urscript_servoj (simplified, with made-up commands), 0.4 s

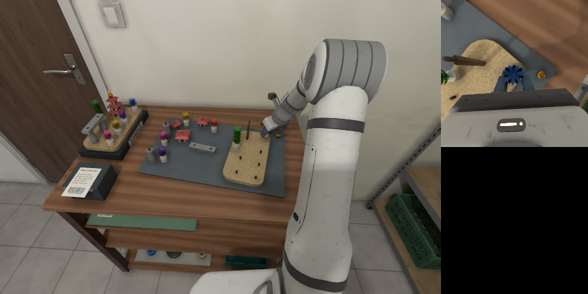R joints 13 35 101 33 30 -66, 674 -80 55, 37 19 -91, 45 -89 0, 26. Torso joints 437. Camera 3 147 651, 71 -3 -71, -5 -100 0
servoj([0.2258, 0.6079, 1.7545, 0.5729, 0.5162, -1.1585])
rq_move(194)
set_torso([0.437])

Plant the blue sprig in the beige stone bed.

servoj([0.2248, 0.6426, 1.7581, 0.5988, 0.4891, -1.1891])
rq_move(255)
